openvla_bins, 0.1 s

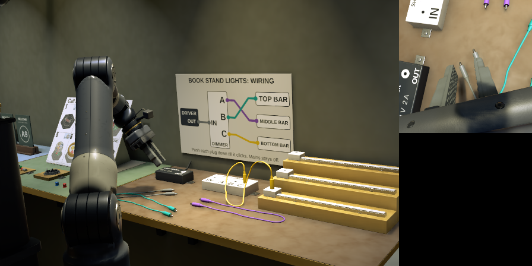R -129 89 1550, 62 78 3, -23 21 -95, 26. Base. Camera 497, -7 -98 -20

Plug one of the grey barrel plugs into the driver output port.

123 137 134 126 122 119 61 128 128 128
